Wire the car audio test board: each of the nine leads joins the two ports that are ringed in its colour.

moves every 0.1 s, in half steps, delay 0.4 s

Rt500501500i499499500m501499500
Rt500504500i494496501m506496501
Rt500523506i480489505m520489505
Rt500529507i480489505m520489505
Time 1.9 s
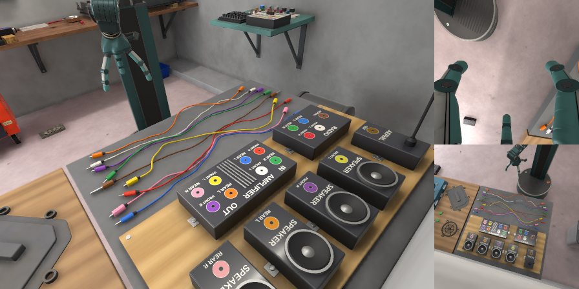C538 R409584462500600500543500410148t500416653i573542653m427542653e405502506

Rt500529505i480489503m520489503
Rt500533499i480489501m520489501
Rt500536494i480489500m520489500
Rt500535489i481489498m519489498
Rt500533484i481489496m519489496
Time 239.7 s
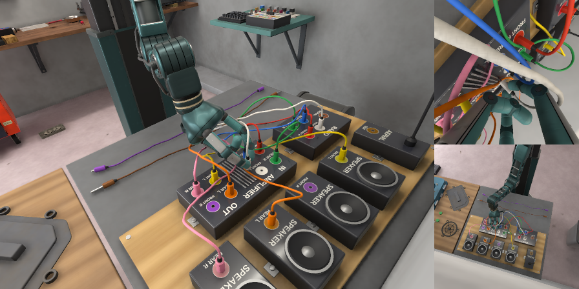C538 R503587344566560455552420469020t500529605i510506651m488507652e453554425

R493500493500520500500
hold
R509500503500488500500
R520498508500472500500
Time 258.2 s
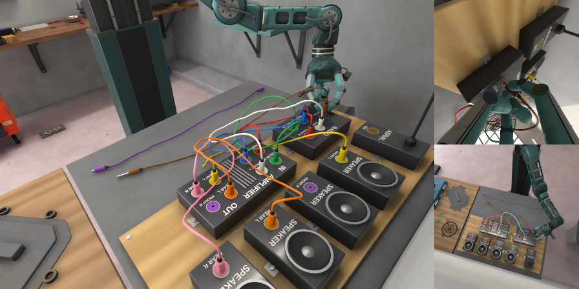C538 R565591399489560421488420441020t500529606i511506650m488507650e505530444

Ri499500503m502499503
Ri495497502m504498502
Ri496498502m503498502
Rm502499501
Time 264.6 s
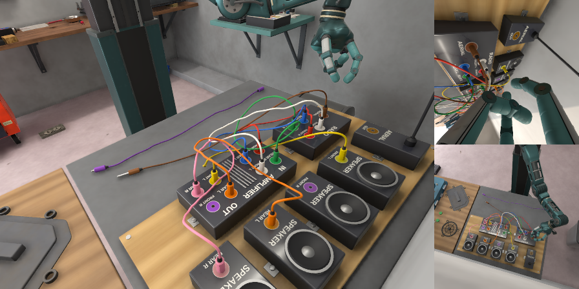C538 R565567385501560420537425445027t500530606i516509652m484509653e508526438

R428496401495468537500
R417496411497468540500
R410494425501470542500
R403494437501472542500
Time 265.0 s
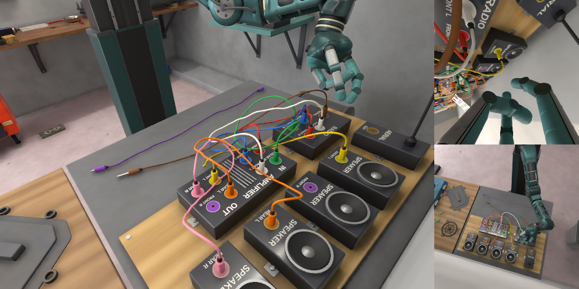C538 R555566361507557418567436461027t500530606i516509652m484509653e502529428

R397494453504476543500
R393494468508478545500
R389492484511480546500
R385494496514480543500
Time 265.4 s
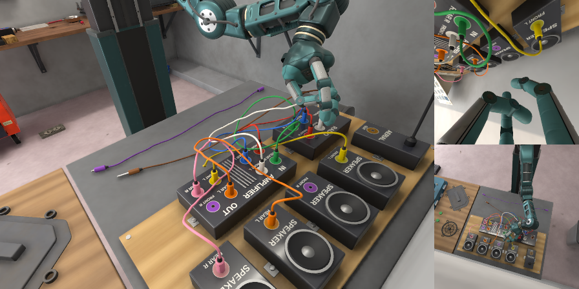C538 R539565346508559420587457476027t500530606i516509652m484509653e495533423

R383496512519484543500
R381500523521486543500
R386508534524490544500
R389514542526492543500
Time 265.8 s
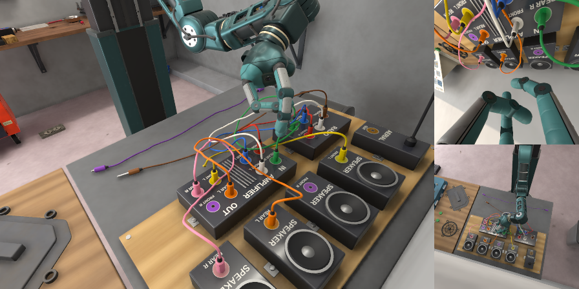C538 R515563340501566425599488490027t500530606i516509652m484509653e484541421

R393522549527494542500
R398532553531496540500
R404542554532498539500
R408552553531500537500
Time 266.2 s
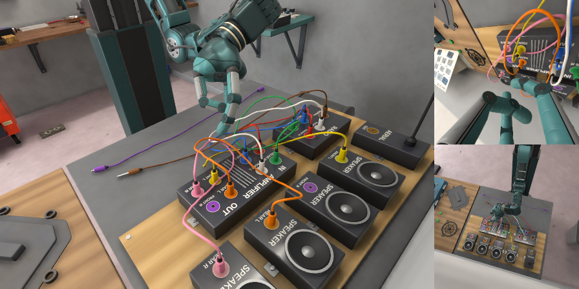C538 R490564345486575436598519501027t500530606i516509652m484509653e473548425

R415564553533502536500
R422572549533502536500
R438572536530502531500
R455566522525500524500
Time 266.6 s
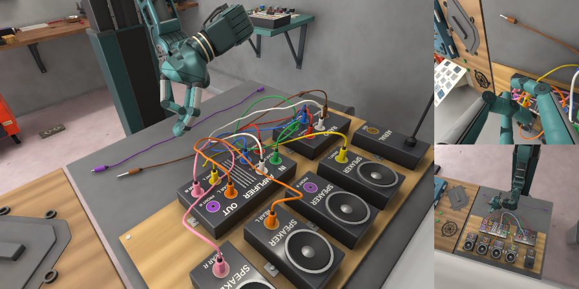C538 R465573358463581455587547513027t500530606i516509652m484509653e460555434

R472552509518500517500
R485536503511500510500
R493518500505500504500
R497508499
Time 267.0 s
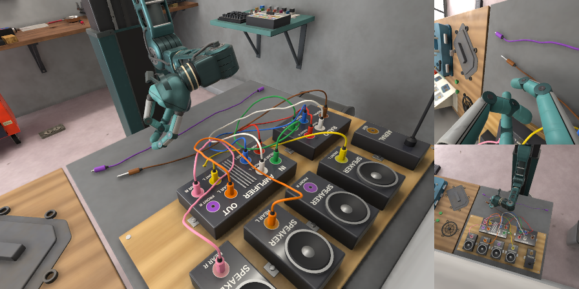C538 R450588367444578473575562524027t500530606i516509652m484509653e455557438

R500502500500500500500
R500500500
hold
hold
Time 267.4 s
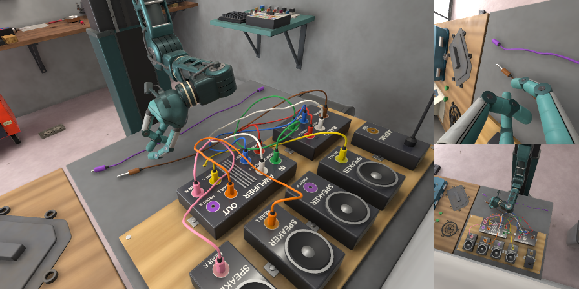C538 R448593368440577477572564527027t500530606i516509652m484509653e455557438

R488508496
R477518494500498500500
R470524494500496500500
R468524492
R470526491500498500500
R476530489
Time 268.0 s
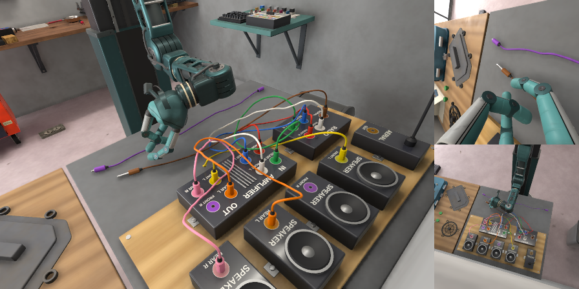C538 R446594367440577477572564527027t500530606i516509652m484509653e454557438

R482530490498498501500
R487524494
R492518498
R497512499
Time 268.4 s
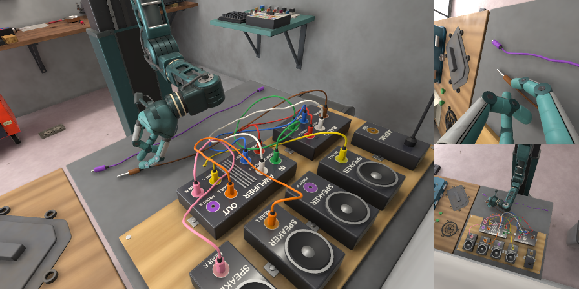C538 R440600365441577476571564529027t500530606i516509652m484509653e451558439

hold
R500508500i502501501m498501501
Ri504502502m497502502
Ri505503503m496502503
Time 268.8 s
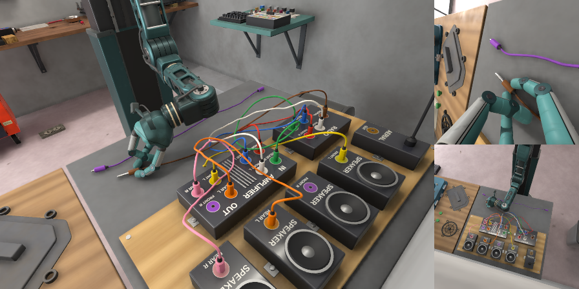C538 R437604364440576475571565529026t500530606i514508652m485508652e451557438

Ri492495500m508495500
Ri484491490m516491490
Ri485492490m515492490
Ri487493491m513493491
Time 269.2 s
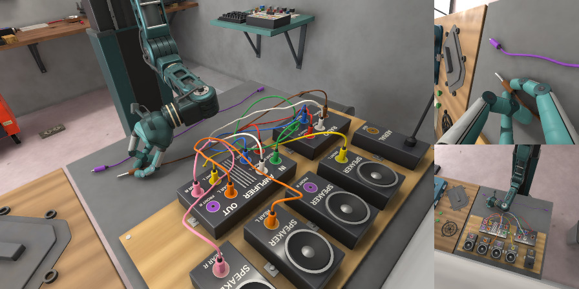C538 R437604364440576475571565528025t500530606i514508652m486508652e451557438

R500504500502500499500i488494492m512494492
R500504500i488494493m512494493
Ri488494493m512494493
hold
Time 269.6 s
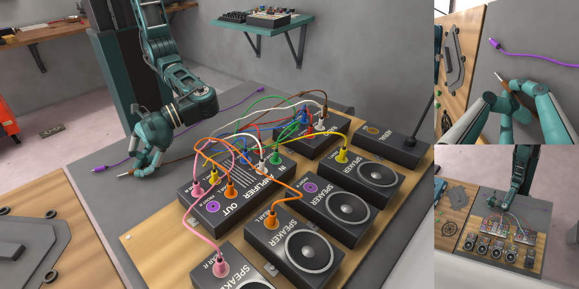C538 R437605364440576475571565529021t500530606i512507651m488507651e451557438

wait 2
R503486501498498497500
R508466497496498491500
R521438491493498486500
R534416487488496482500
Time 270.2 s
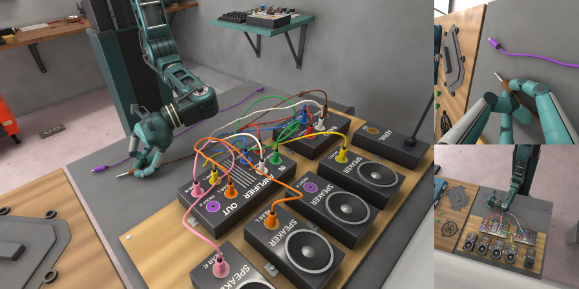C538 R437605364441577476571564529021t500530606i512507650m488507650e451557438

R552406480486494478500
R564404477485494477500
R572406474484496475500
R579412474484494472500
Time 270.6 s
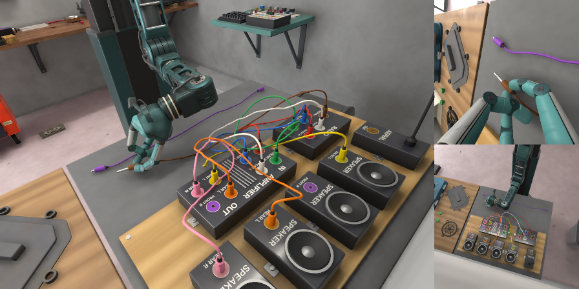C538 R440596362447580471575560528022t500530606i512507650m488507650e450558440

R586422475485494469500
R593432477484494468500
R603446478485496467500
R610460478487496466500
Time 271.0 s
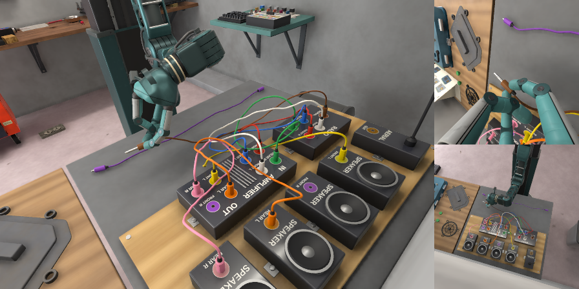C538 R455575357464584460584548524021t500530606i512507650m488507650e456556435

R614472480488496463500
R614482485488498463500
R616490491490500463500
R618496494495500463500
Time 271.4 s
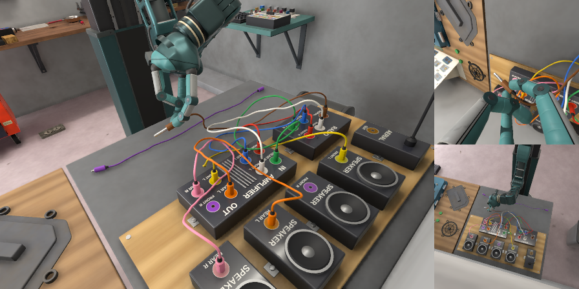C538 R476562352486585449593529524022t500530606i512507650m488507650e465552428

R620500500496502462500
R620504505499504462500
R619506510502506463500
R618508516505506463500
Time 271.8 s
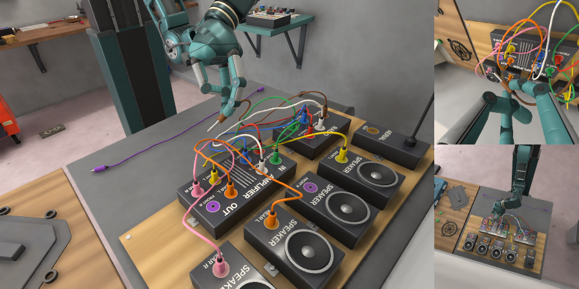C538 R502559349509581443597506523021t500530606i512507650m488507650e474547424

R616508524508508461500
R613508531512510461500
R611512537516512463500
R610516543519512464500
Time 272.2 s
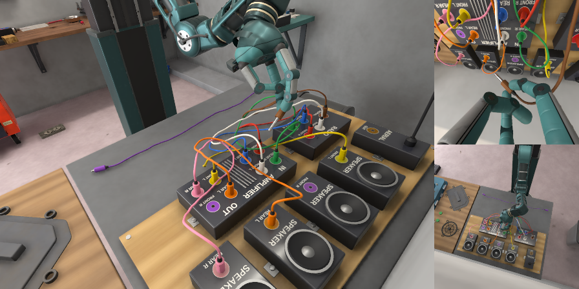C538 R528559351528576442596479519022t500530606i512507650m488507650e484542423

R608520548522512464500
R604526553525512462500
R598538555529512460500
R588546554530512461500
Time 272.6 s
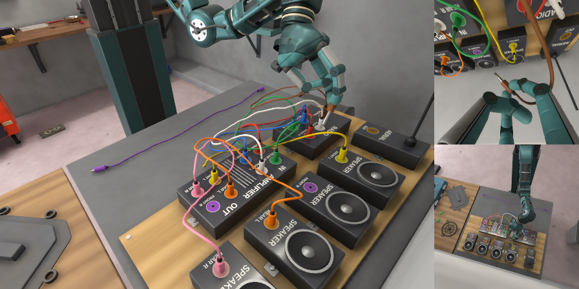C538 R553562358544572446588453508022t500530606i512507650m488507650e493536423

R570552545530512466500
R548552533527512472500
R527544516520508480500
R511532505512504485500
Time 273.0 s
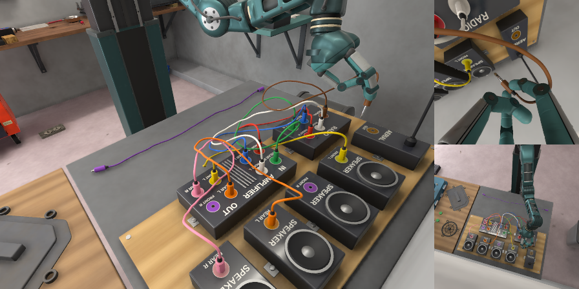C538 R575568370558567454572431489021t500530606i512507650m488507650e498531425

R502520499
R500510500503502498500
R500502500502500499500
hold
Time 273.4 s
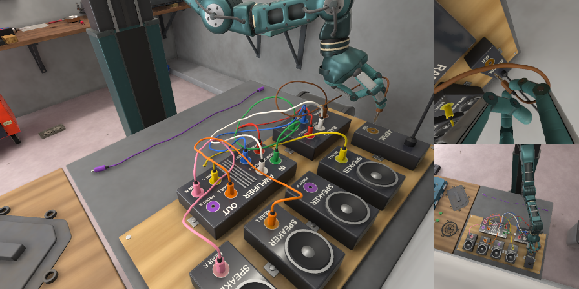C538 R585578376566564460557423472022t500530606i512507650m488507650e498531424

hold
R500500500
R500502500
R501508502499500498500
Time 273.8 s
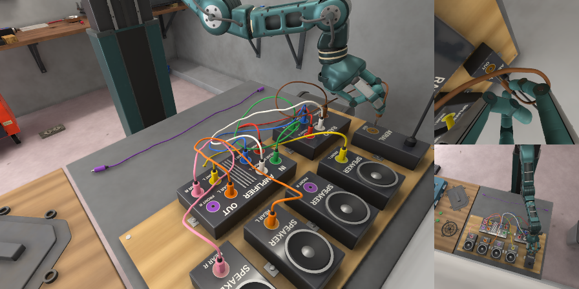C538 R585580376568563461555422470021t500530606i512507650m488507650e498532424

R499516503
R499520503499500498500
R500516500
R500510500
R500508500
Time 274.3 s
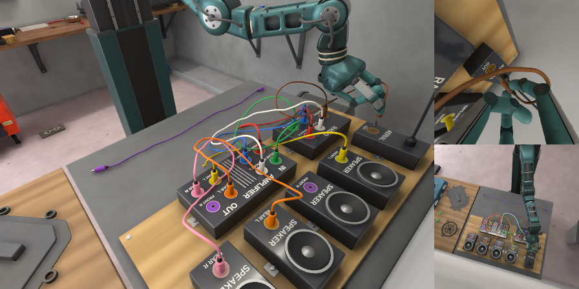C538 R585581376568562461554422470022t500530606i512507650m488507650e497532425

hold
hold
hold
R500502500
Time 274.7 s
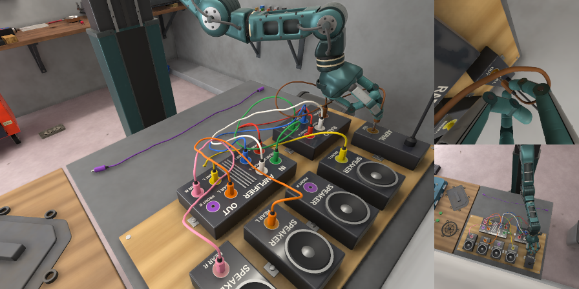C538 R585584376568562461554421470022t500530606i512507650m488507650e497532425

R500504500
R500508500
R500512500
R500514500
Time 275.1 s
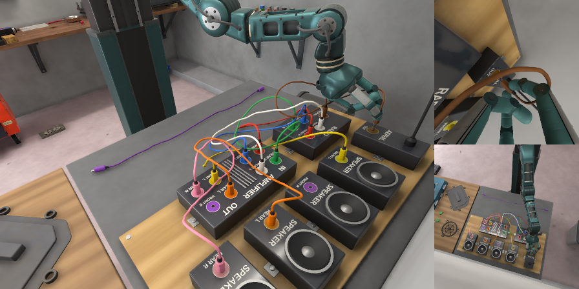C538 R585585377568562461554421470022t500530606i512507650m488507650e497532425

R498516501
R497520499
R497524499
R500520500
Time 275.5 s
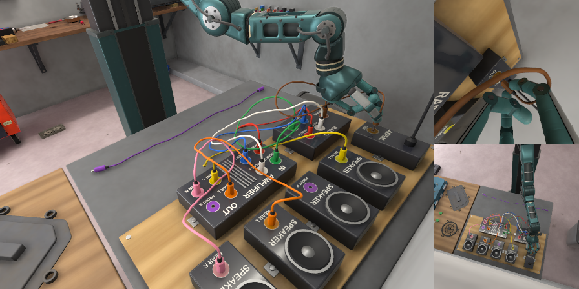C538 R586586376569561461554421470022t500530606i512507650m488507650e497532425

R497522502
R497526502
R497530502
hold
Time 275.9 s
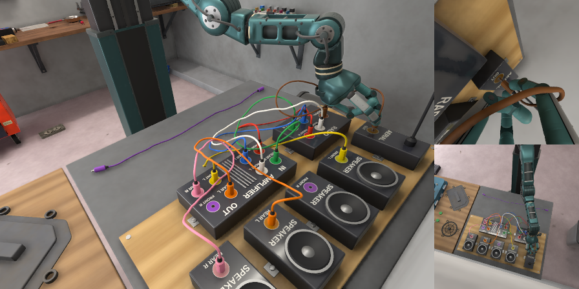C538 R586588376569561461553420471021t500530606i512507650m489507650e498532425

hold
hold
hold
Ri508505499m492505499
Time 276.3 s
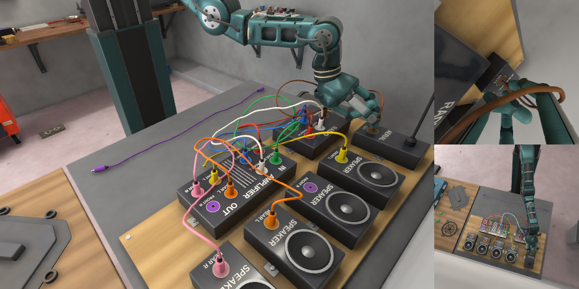C538 R585590377569560460553420471021t500530606i512507650m489506650e497532425

hold
Ri508505498m492505498
Rt500499498i503502501m495503501
Ri499499503m501500503
Ri495497502m505497502
Ri496498502m504497502
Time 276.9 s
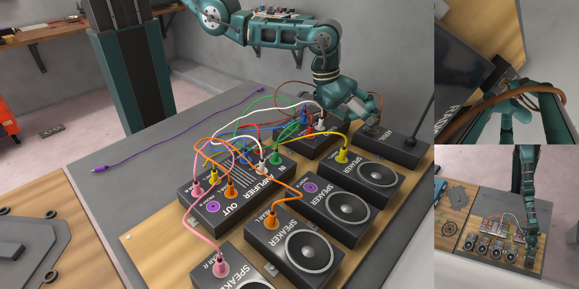C538 R585592377568562461554421470027t500530606i516509648m485509648e498532425

Ri498499502m502499502
Rt500500501
Rt500501501
Rt500501502
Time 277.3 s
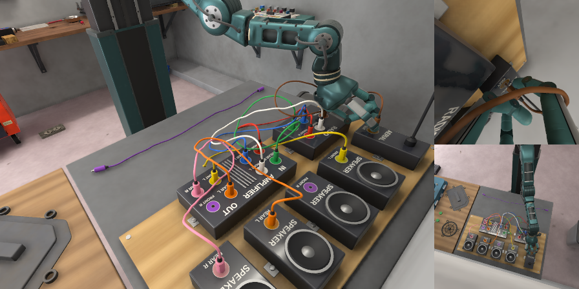C538 R585592377568562461554421470028t500529604i517510650m483510650e498532424

hold
R500498500
R502486499
R503470498499500498500
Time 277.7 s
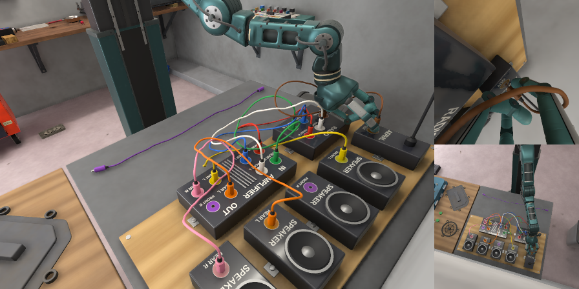C538 R585592377568562461554421470027t500529605i516509652m484509652e498532424

R505462497501500497500
R503464498501500497500
R503476498
hold
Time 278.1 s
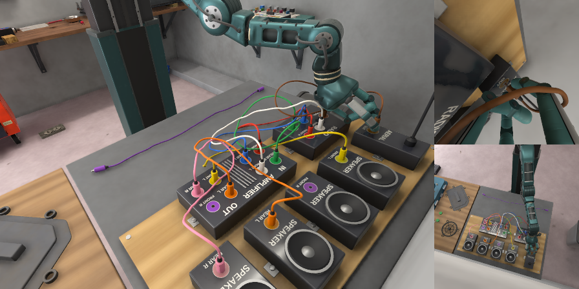C538 R585590376568562461554421470028t500530607i516509652m484509652e497532425

hold
hold
Ri485492493m515492493
Ri484491491m516491491
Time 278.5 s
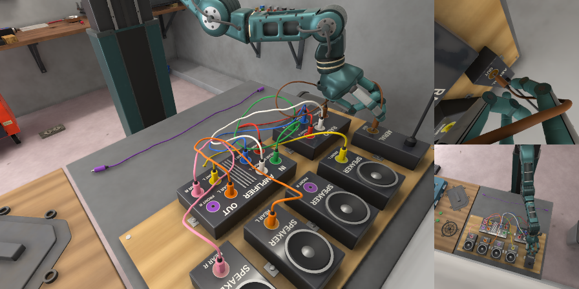C538 R586584376569561461553420470027t500530607i516509652m484509652e497532424

Ri484491491m516491491
Ri484491489m516491489
Ri484491489m516491489
hold
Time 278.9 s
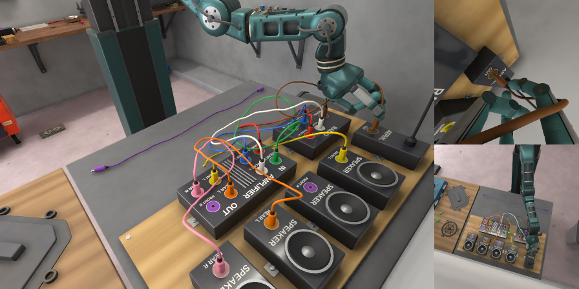C538 R586584376569560461553420470018t500530607i509505650m490506650e497532424

hold
Rt500499498
hold
hold
R500508500
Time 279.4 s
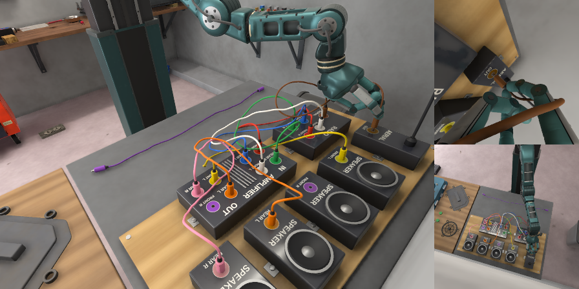C538 R586584376569560461553420470015t500529605i508505649m492505649e497532424

R500516500
R498524501
R497530502
R497536502t500501502
R496542501
R496542501
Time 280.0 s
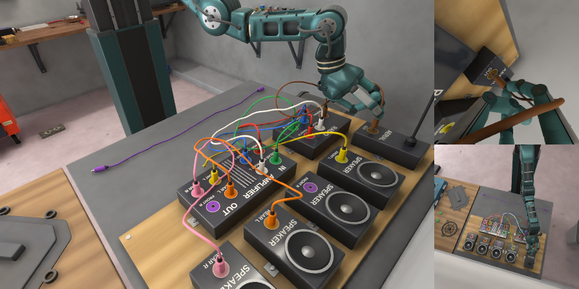C538 R586585376570560461552420471015t500529605i508505649m492505649e498532424

R497538502t500500498
hold
R493532504t500499498
hold
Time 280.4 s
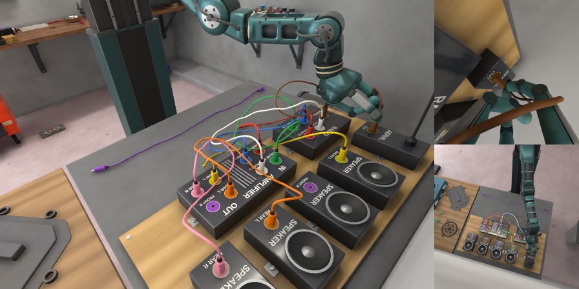C538 R587588376571559460551419471016t500530607i508505648m492505648e498532424

hold
Rt500500501i500500498m500500498
Ri508504499m492504499
Rt500501502i508505499m492505499
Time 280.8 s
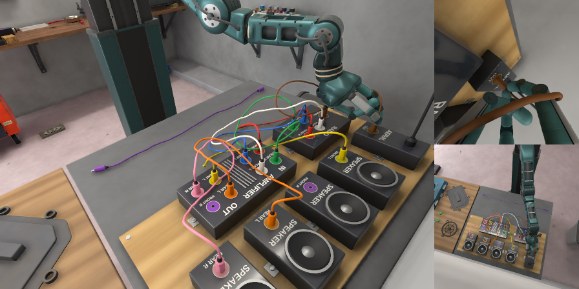C538 R587588376571558460550419471016t500529604i508505649m491505648e498531424

Ri508505498m492505498
Ri506503500m495503500
Rt500499498i501500503m500500503
Rt500499498i495497502m505497502
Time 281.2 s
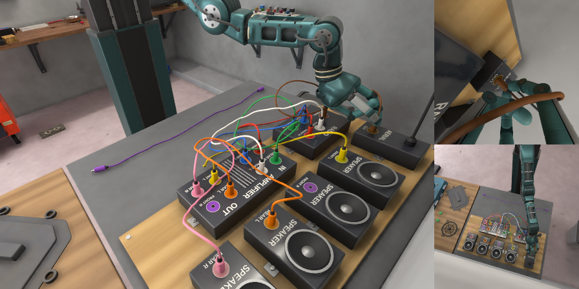C538 R586592376570560461552420470024t500529605i514508648m486508648e498532424

Ri494497502m506497502
Ri497499503m503499503
Rm500500503
Rt500500501
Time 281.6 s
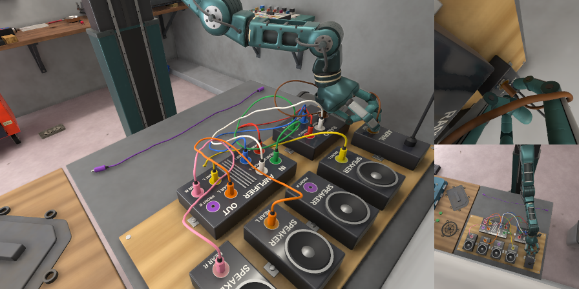C538 R586592376569561461553420470032t500529605i519511649m481511649e498532424

hold
R498498501t500501502
R487490506
R474478515
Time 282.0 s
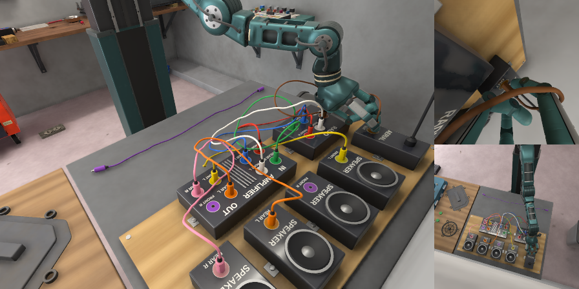C538 R586593376569561461553420470026t500529604i515509652m485509652e498531424

R460454531
R453434545
R444426542492498503500
R439420528481492510500
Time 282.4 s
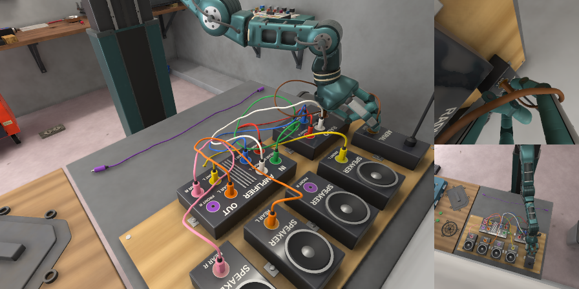C538 R585591377569560461553420470027t500530606i515509652m484509652e496533425

R422426508470486520500
R402448483464486526500
R392468463462488530500
R388480454463488531500
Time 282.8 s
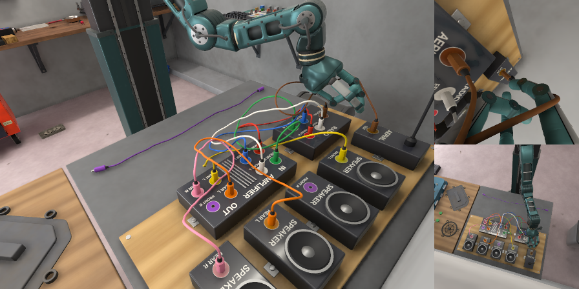C538 R573578384568561459555421473025t500530607i513508652m484509652e485545433

R386488453467488534500
R383492457470490534500
R382492463474490536500
R382492465479490538500
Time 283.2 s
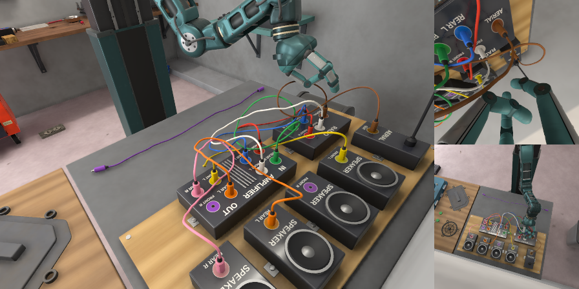C538 R552567381561562451571429499027t500530606i515509652m484509652e476550436

R380492471485492539500
R379492476489494541500
R379492484492496543500
R378494489495496544500
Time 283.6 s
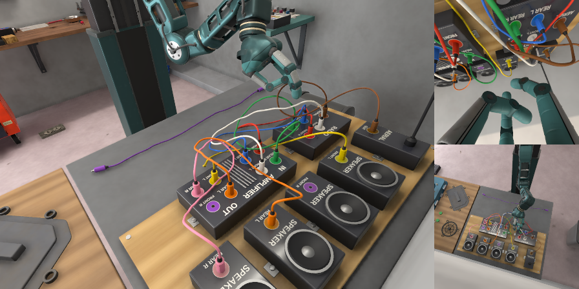C538 R527565372550565443585450518027t500530607i515509652m484509652e465555439

R377496495501498545500
R376500497504500546500
R379506501507502548500
R379510505512502547500
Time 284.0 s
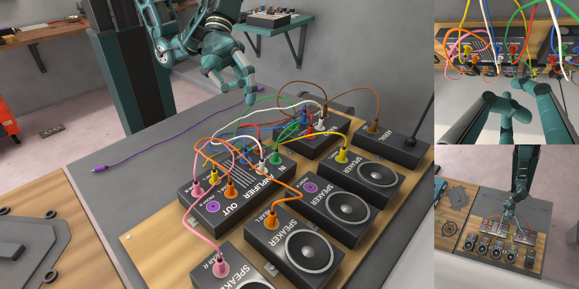C538 R501564368533573440594478525027t500530606i515509652m484509652e457557441

R380514507515504548500
R381522509516508547500
R386532508519510547500
R390544510522512548500
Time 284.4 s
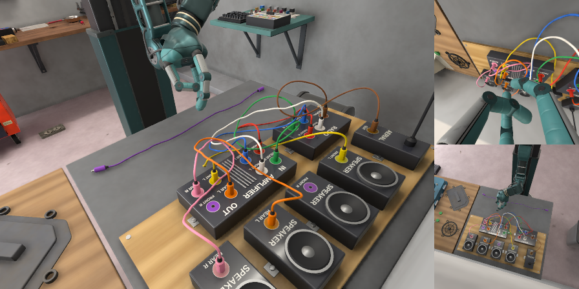C538 R478564368512581443597504526027t500530607i515509652m484509652e452558443

R394556510524514547500
R401566505522514545500
R416572503522514541500
R438572500518512531500
